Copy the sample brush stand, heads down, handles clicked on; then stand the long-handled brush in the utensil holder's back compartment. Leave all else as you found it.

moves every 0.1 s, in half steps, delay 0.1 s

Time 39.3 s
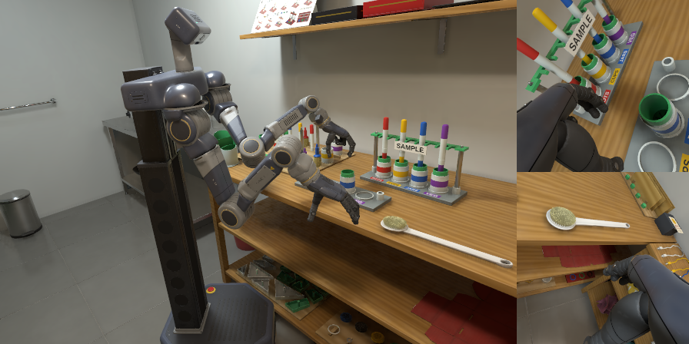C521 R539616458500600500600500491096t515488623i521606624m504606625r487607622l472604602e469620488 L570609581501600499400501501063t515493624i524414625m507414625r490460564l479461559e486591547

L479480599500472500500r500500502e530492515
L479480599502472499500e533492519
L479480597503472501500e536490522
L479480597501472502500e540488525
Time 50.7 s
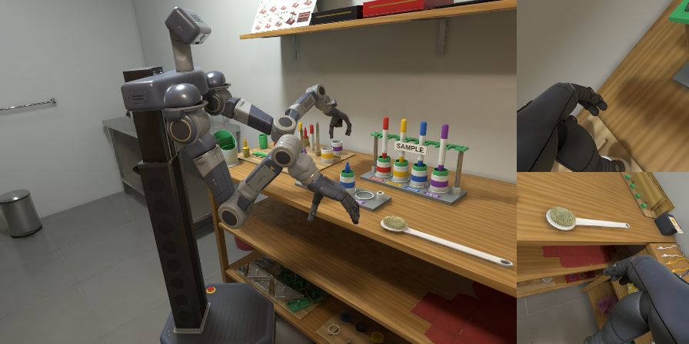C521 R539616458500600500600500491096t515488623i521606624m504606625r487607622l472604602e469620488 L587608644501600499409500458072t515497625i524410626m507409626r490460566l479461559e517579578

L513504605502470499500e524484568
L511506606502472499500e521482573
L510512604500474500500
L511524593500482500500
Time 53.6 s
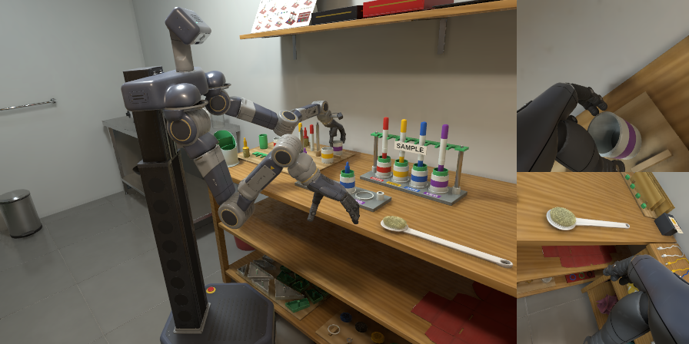C521 R539616459500600500600500491096t515488623i521606624m504606625r487607622l472604602e469620488 L592630679500600500423500436069t515495625i524412626m507411626r490460566l479461559e520581605

Lt500489500i500511500m500512500
Lt500490500i500505500m500506500
Lt500499500i499501500m500501499
Lt501492499i499503499m500504498r500500498l500500499
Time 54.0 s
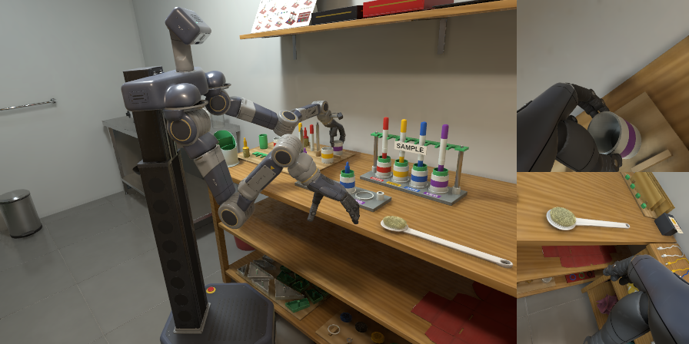C521 R539616459500600500600500491096t515488623i521606624m504606625r487607622l472604602e469620488 L592630679500600500423500436053t515488625i524420626m507420626r490460566l479461559e520581605

Lt501486498i499507499m499508498r500500497l500500497
Lt501483498i499508499m499508498r500500497
L499482496t501482497i499510499m500510498r500500497l501499497
L499456490r500500497
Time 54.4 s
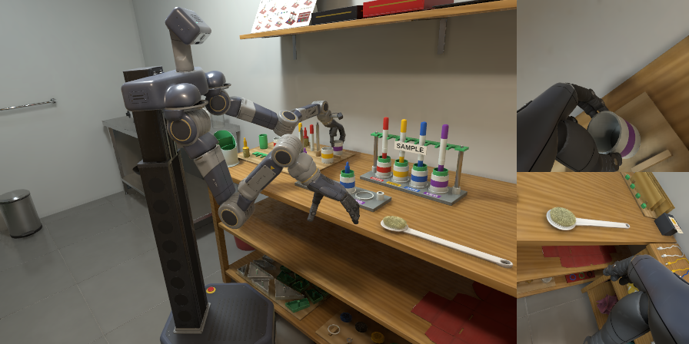C521 R539616459500600500600500491096t515488623i521606624m504606625r487607622l472604602e469620488 L592629678500600500423500436051t515487624i523420625m506421625r490460562l479460556e520581604

L497436472r500500497l501499498
L496430442r500500497l500500498
L496434417500502500500
L498446402498504501500t500482498r500499497l500500498e497492425
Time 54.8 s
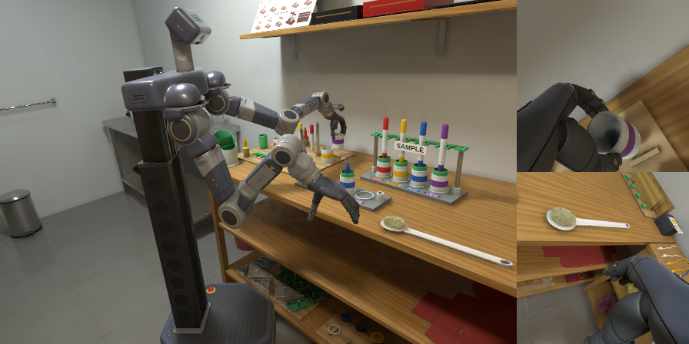C521 R539616459500600500600500491096t515488623i521606624m504606625r487607622l472604602e469620488 L592615667501600500423501436051t515487624i523421625m506421625r490460559l479460553e520579594

L498458396498506501500e492492423
L497464394500508500500
L495468394500508500500i500509499r499499499l500499499
L495470394498508501500
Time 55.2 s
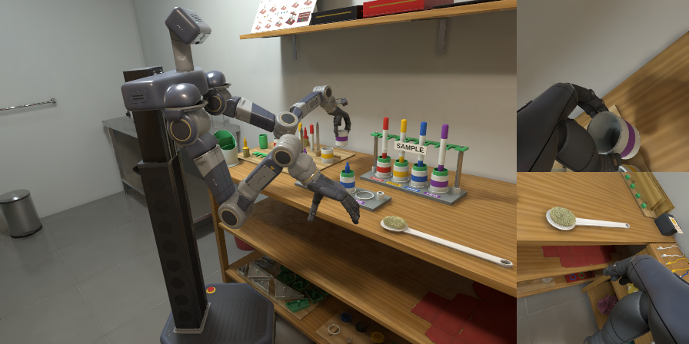C521 R539616458500600500600500491096t515488623i521606624m504606625r487607622l472604602e469620488 L591607644501600500420501440051t514487624i524421625m506421625r490459557l479459552e517579577

L497468394499508503500e476496438
L497470394501506502500r500498499l500499499e474494439
L497468394500506500500e473494443
L497468394498508501500e473494448
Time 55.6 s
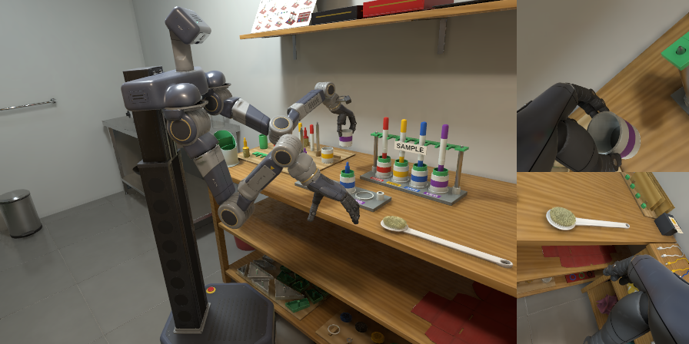C521 R539616458500600500600500491096t515488623i521606624m504606625r487607622l472604602e469620488 L590601620500600500417500444051t514487624i524421625m507421625r490457556l478458551e511578563

L497470394498508501500e472492452
L495470394500508500500e471492457
L495468394500508500500e472488459
L497470394500508500500e475486462
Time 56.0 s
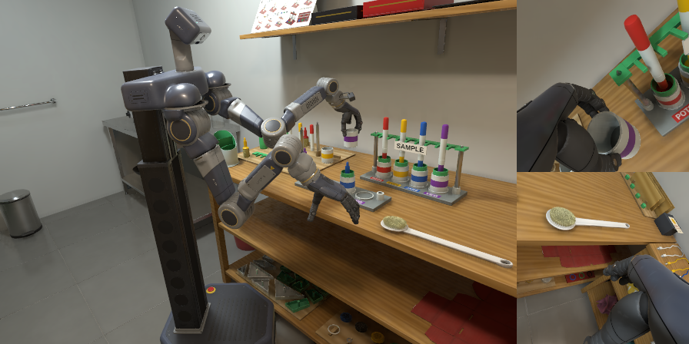C521 R539616458500600500600500491096t515488623i521606624m504606625r487607622l472604602e469619488 L590594597501600500414501450051t514487624i524421625m507421625r490457556l478458551e504577553

L497470394500508500500e479484467
L498470396500508500500e480482471
L496470396498508501500e481480473
L495472394498508501500e484478476
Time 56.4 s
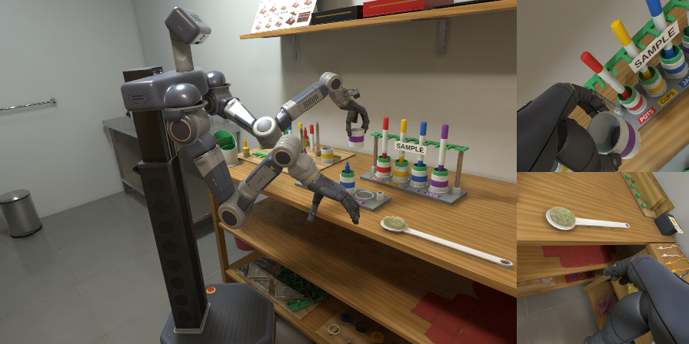C521 R539616458500600500600500491096t515488623i521606624m504606625r487607622l472604602e469620488 L589588573500600500411500455051t514487624i524421625m507421625r490457556l478458551e498573546

L497482394500508500500e482480476
L497492394500508500500
L497516400498508501500
L496546417498508501500
